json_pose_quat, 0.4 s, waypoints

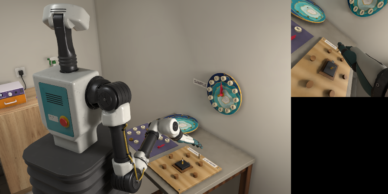R 374 -303 900, 0 1 -100, 90 -43 0, 21, tips 58 99 79, 23 130 111, 4 140 114, -18 139 103, -41 120 88. Base. Camera -708 -746 1729, 78 47 -41, 50 -87 -4
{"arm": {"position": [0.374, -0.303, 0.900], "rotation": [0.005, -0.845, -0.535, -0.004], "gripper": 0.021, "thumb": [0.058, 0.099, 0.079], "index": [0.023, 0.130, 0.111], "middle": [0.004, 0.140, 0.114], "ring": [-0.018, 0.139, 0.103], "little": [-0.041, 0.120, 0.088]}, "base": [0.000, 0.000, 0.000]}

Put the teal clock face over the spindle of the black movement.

{"arm": {"gripper": 0.000, "thumb": [0.023, 0.046, 0.081], "index": [0.017, 0.053, 0.126], "middle": [0.006, 0.044, 0.077], "ring": [-0.010, 0.040, 0.067], "little": [-0.022, 0.038, 0.064]}}
